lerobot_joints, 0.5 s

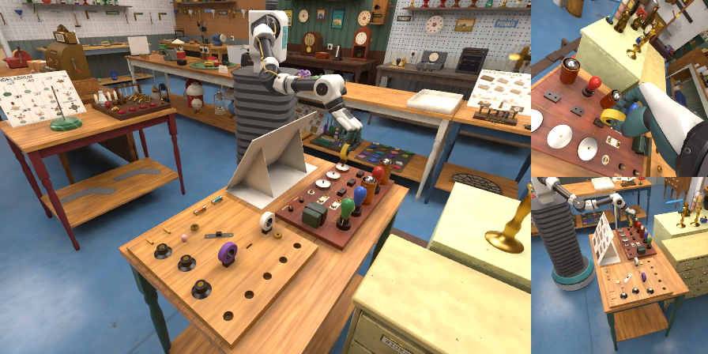R joints 29 49 62 42 -62 -1, 497 -646 187, 0 0 -100, 94 -35 0, 13, tips 15 32 125, 23 59 127, 6 60 125, -10 43 56, -22 42 51. Torso joints 445. Base. Camera 497 -1603 597, -27 82 -51, 95 32 1
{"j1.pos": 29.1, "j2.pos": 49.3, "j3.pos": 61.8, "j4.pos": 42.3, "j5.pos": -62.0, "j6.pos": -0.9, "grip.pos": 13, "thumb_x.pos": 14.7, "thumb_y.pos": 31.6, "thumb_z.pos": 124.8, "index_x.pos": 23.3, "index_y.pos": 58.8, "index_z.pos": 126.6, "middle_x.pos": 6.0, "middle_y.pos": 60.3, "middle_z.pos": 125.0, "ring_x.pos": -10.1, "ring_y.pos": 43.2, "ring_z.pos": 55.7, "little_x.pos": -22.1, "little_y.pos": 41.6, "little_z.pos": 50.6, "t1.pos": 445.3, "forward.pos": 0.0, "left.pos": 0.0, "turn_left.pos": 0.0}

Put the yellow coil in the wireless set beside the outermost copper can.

{"j1.pos": 28.6, "j2.pos": 44.9, "j3.pos": 63.9, "j4.pos": 36.5, "j5.pos": -62.0, "j6.pos": 3.4, "grip.pos": 0, "thumb_x.pos": 17.3, "thumb_y.pos": 49.6, "thumb_z.pos": 118.9, "index_x.pos": 21.3, "index_y.pos": 46.6, "index_z.pos": 122.5, "middle_x.pos": 5.6, "middle_y.pos": 54.0, "middle_z.pos": 122.3, "ring_x.pos": -10.4, "ring_y.pos": 42.6, "ring_z.pos": 56.0, "little_x.pos": -21.6, "little_y.pos": 41.7, "little_z.pos": 50.9, "t1.pos": 445.3, "forward.pos": 0.0, "left.pos": -0.1, "turn_left.pos": 0.0}
